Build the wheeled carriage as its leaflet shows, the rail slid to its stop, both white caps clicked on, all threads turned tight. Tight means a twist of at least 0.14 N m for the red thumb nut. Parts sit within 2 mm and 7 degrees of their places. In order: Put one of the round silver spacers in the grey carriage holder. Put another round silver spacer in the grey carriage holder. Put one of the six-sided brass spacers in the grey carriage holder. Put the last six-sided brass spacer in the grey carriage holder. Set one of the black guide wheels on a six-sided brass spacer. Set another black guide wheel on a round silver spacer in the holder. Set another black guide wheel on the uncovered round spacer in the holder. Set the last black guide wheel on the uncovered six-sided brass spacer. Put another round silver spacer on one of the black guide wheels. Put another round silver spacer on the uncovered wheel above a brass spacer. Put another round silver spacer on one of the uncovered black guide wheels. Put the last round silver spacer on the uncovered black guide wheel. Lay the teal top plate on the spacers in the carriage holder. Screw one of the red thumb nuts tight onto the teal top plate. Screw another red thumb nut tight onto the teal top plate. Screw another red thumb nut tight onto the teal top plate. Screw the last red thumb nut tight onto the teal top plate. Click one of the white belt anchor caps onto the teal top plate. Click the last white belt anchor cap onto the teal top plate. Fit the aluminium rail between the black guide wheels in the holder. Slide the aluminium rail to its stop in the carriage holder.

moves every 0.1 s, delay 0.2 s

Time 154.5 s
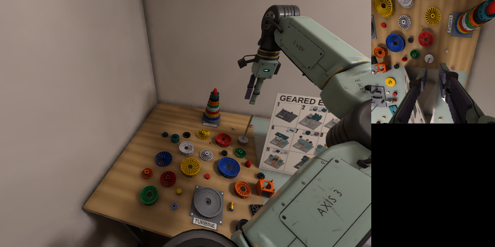C541 R558576376499600499517501599025e566542291

R500564519
R500567513501499500500
R501563506e510522499
R501555503
R501541501
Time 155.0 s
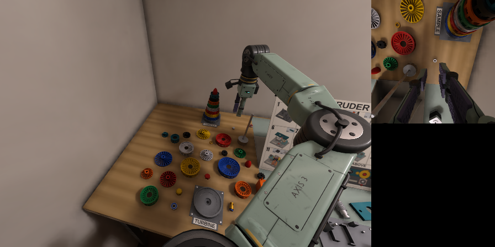C541 R557607387500600500515501599025e567556298

R500528501
R500513500
hold
R501500500
hold
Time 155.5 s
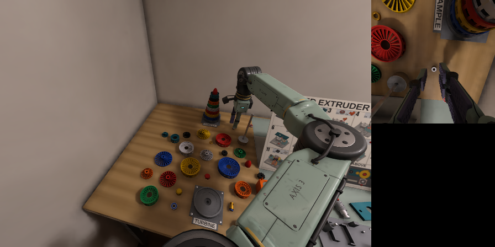C541 R557619387500600500515500599025e569561297

hold
hold
R500505500
R500512501
R500516501
R500514501
